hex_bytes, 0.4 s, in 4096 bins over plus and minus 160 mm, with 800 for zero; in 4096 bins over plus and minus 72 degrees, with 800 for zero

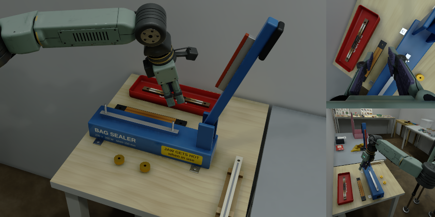R 45 595 796, 25 93 26, 18 22 -96, 35. Base. Camera 736, 2 63 77, 100 -3 0

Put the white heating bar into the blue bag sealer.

76EC4A6EC7BE80263CB47800800800
